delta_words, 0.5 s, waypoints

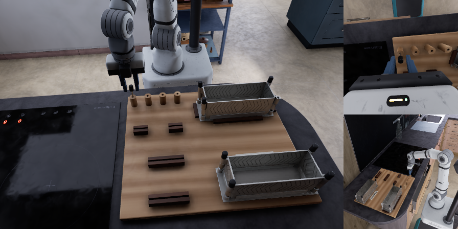R -150 519 573, 0 100 0, 100 0 8, 29. Base. Camera 626, -2 76 65, 100 2 0

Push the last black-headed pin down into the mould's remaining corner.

R up 1 tipaway 0 close 29 B500500500
